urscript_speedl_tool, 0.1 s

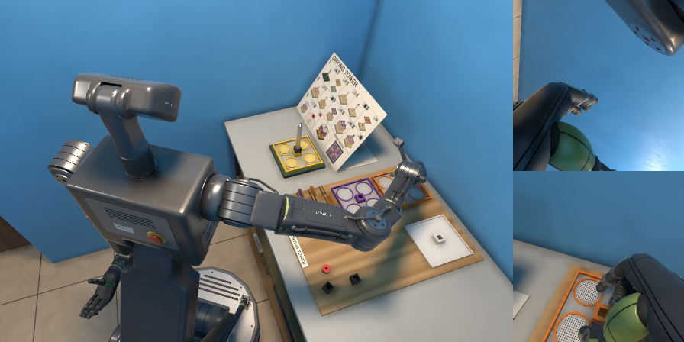R 511 953 778, -16 87 47, 96 1 29, 32, tips 15 15 124, 15 79 126, 6 44 74, -10 41 66, -22 39 59. L -579 1153 402, -33 -75 -57, 8 -62 78, 96, tips 15 12 123, 21 -106 124, 4 -106 125, -13 -107 122, -28 -104 102. Base. Camera 1854, -1 77 64, 100 1 0

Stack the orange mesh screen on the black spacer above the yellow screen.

speedl(in_tool([-0.089, 0.070, 0.057, -0.02, 0.03, -0.02]), a=5) # right
rq_move(171) # right
set_thumb([0.000, 0.000, 0.000]) # right
set_index([0.000, 0.000, 0.000]) # right
set_middle([0.000, 0.000, 0.000]) # right
set_ring([0.000, 0.000, 0.000]) # right
set_little([0.000, 0.000, 0.000]) # right
speedl(in_tool([0.000, 0.000, 0.000, 0.00, 0.00, 0.00]), a=5) # left
rq_move(0) # left
set_thumb([0.000, 0.000, 0.000]) # left
set_index([0.000, 0.000, 0.000]) # left
set_middle([0.000, 0.000, 0.000]) # left
set_ring([0.000, 0.000, 0.000]) # left
set_little([0.000, 0.000, 0.000]) # left
set_base([0.000, 0.000, 0.00])
